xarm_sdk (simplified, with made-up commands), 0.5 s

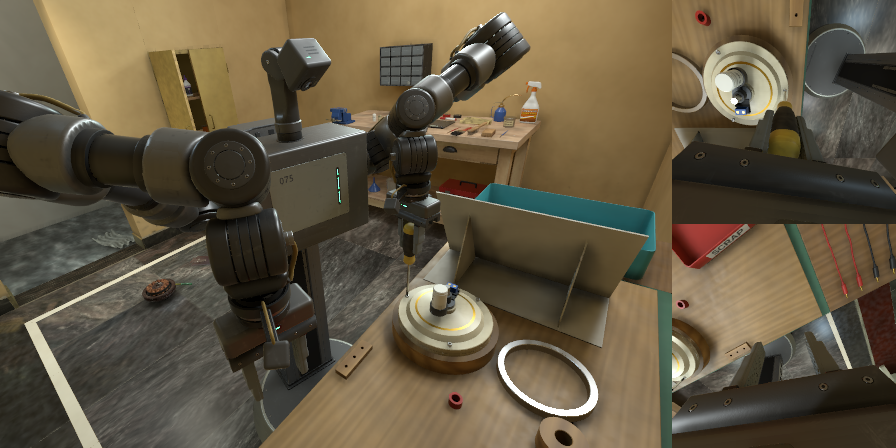R 490 -271 248, 0 0 -100, 0 -100 0, 56. L 351 119 229, 0 1 -100, -100 -6 0, 29. Base. Camera 787 -345 634, -75 46 -48, 56 83 -7
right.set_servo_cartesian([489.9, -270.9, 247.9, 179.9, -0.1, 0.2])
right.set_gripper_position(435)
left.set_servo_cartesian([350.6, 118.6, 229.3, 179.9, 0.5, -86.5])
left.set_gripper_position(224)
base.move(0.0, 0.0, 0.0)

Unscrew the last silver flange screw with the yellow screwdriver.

right.set_servo_cartesian([490.5, -270.7, 248.0, 179.9, -0.2, 0.2])
left.set_servo_cartesian([348.0, 118.4, 226.3, 180.2, -0.2, -17.7])
left.set_gripper_position(0)
